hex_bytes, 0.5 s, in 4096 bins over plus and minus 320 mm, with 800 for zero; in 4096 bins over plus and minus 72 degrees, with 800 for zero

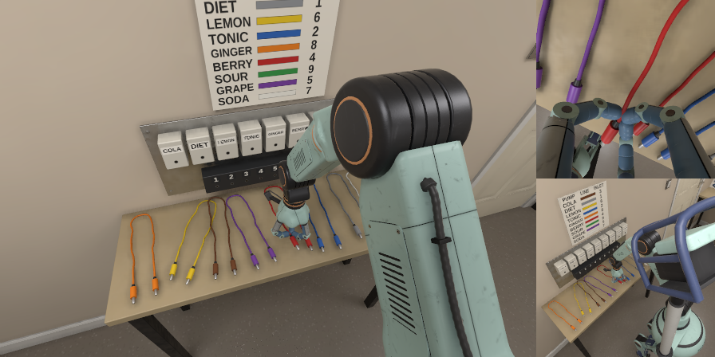R 71 660 436, 1 100 -2, 93 0 36, 1, tips 0 -14 132, 2 2 132, -8 5 131. Base. Camera 1515, 0 69 72, 100 0 0

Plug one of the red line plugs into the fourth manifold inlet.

77E7D15917FA7FE691EC28008197E97E67F47D681A7F07DA800800800
